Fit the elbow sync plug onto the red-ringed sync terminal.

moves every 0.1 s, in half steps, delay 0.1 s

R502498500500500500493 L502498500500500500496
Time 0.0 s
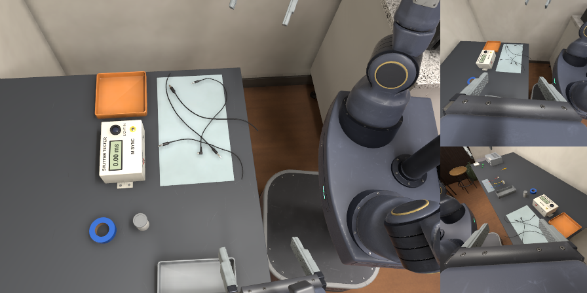C566 R528650393471557423406500535110e614591410 L524649271480555581598511517110e604591252

R497506492504498501500 L499502504500496498500
R487520478510496499479 L496510512503490494490
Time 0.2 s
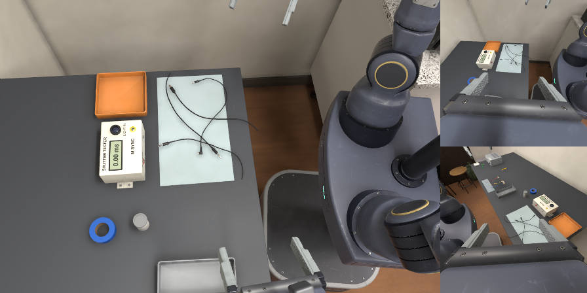C566 R528650393471557423406500535110e614591410 L524649271480555581598511517110e604591252

R477534463517492496500 L493518519503484490500
R466546451523490497471 L490522527504478486482
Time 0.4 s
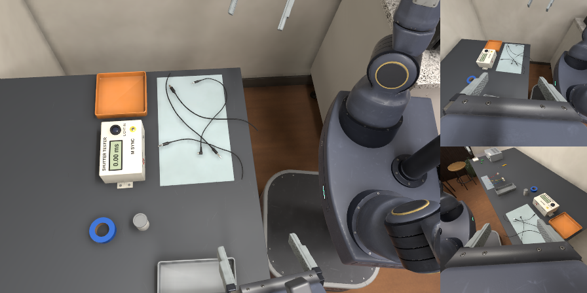C566 R526653389473561425405499533095e613591410 L523651273478555581597508522110e604591252

R461556444527488497500 L486526530506474483500
R457564440531486496481 L486530532507472481474
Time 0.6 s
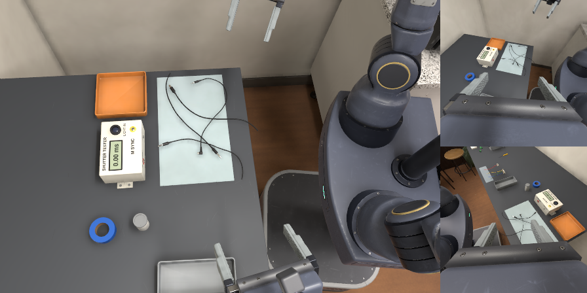C566 R522659384477567430404497528073e609592412 L521653276474555579595502530103e605591252

R454568436533484494500 L483534534507470481500
R456570438533486494481 L483534534507468481492
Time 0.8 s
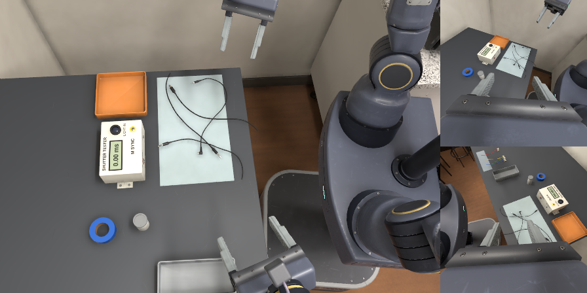C566 R519665379481574435403496523059e602593413 L520656279470555578592495538084e606591252

R459574440533486496500 L485534534507468481500
R461576442533484496481 L485534534507468481492
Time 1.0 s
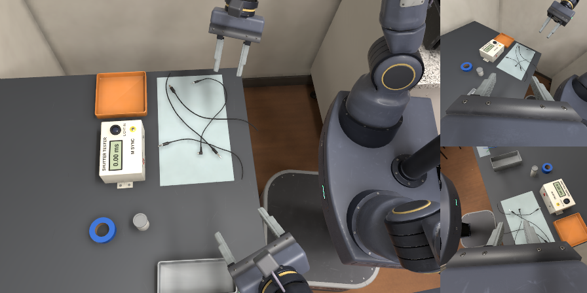C566 R512675370488583446401496516040e593595413 L517661284464555575585486551076e606591252

R461580444533484496500 L485536534507468479500
R462584449533486496490 L483536534507468479492
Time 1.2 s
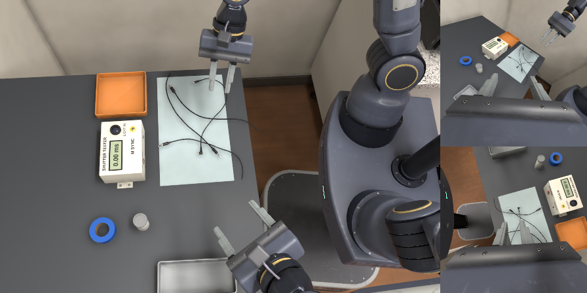C566 R509681365491588454401496510026e583597411 L516664286461556573579480558068e606591252

R467590455533486496500 L485536534507468481500
R473594462533486496500 L485536534507468481492
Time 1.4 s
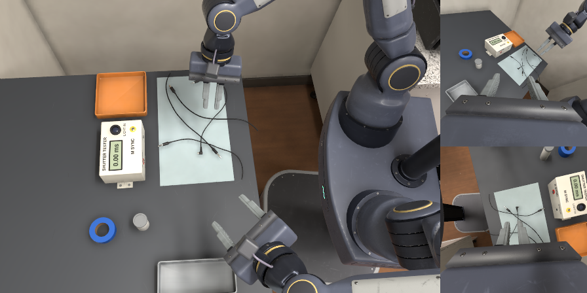C566 R504693358496594467400497503016e573600405 L513669291456558569567470568060e604591252

R481588473531486496500 L486536532507470481500
R490576483527488497500 L486536530507470481492
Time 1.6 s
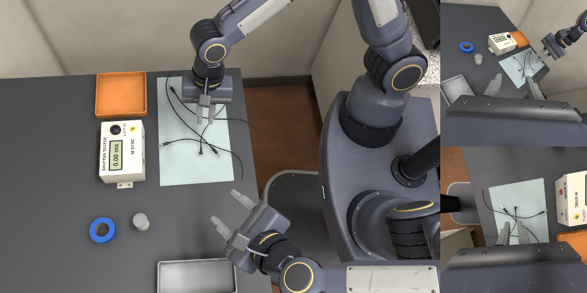C566 R501703354499598479400498497016e563603398 L511673295452559565556464575052e602591251

R495558491516492498500 L486536530507468481500
R500540498 L488538533507468479496
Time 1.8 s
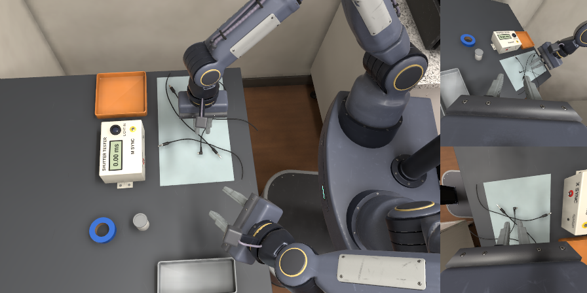C566 R500711352501599488400500492016e557607391 L509678298449561561544458579044e599592251

R502522500502500500500 L486538532507468479500
L486540530507468481500
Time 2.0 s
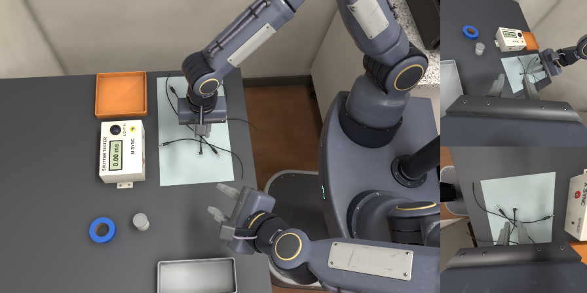C566 R500715352501599489400500491016e554609389 L507682301447564556530452582040e595592250

L486540526507470481500
L487540524507470481500
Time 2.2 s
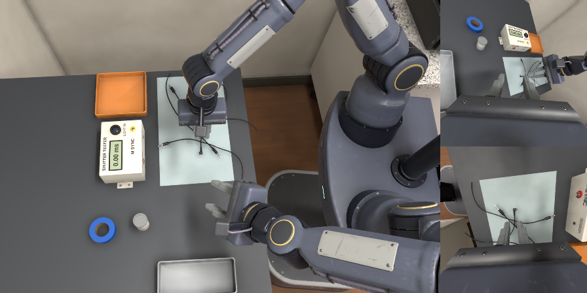C566 R500715352501599490400500492016e554609388 L506687305446566552517448584040e590593250

L489536519504474484500
L492530513504480486500
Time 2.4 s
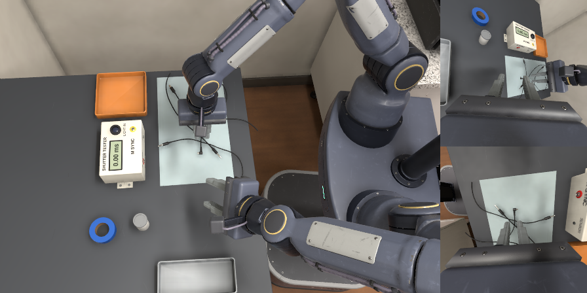C566 R500715352501599490400500492016e554609388 L504691307445569548504445584040e585594250

L495520509503484490500
L497512506503490494500
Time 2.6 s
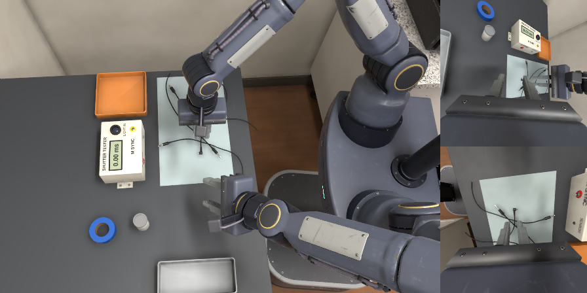C566 R500715352501599490400500492016e554609388 L503694308446571545495444583040e580596250

L500506502500496498500
L500502500500498500500
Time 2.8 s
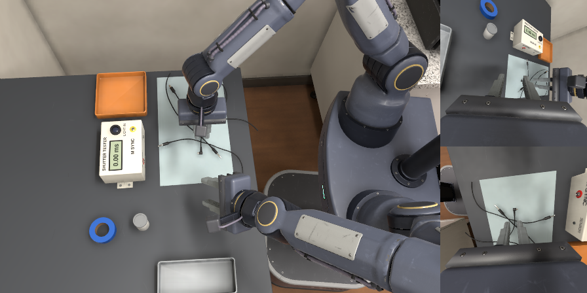C566 R500715352501599490400500492016e554609388 L502695308446572544492444582040e578597250

hold
hold
